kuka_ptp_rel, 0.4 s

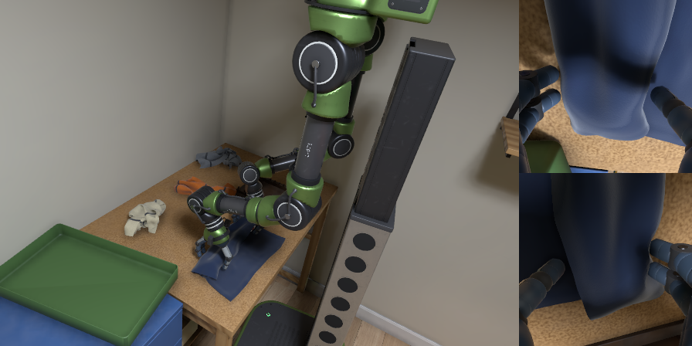R joints -36 -10 84 19 -95 42, 299 -42 44, 21 -3 -98, 97 -14 22, 76, tips 0 -47 145, 12 46 146, -12 46 147. L joints -10 -7 79 2 -109 2, 330 172 36, 6 -1 -100, -99 14 -6, 84, tips 0 51 145, 12 -50 147, -12 -49 147. Torso joints 838. Base. Camera -36 956 939, 25 -81 -52, -92 -37 13

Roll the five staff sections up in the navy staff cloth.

R: PTP_REL {A1 -2.61, A2 -2.89, A3 6.56, A4 -1.17, A5 -0.89, A6 3.49}
R: GRIP(75.9)
L: PTP_REL {A1 -0.03, A2 -6.45, A3 11.19, A4 -0.15, A5 2.07, A6 0.00}
L: GRIP(84.2)
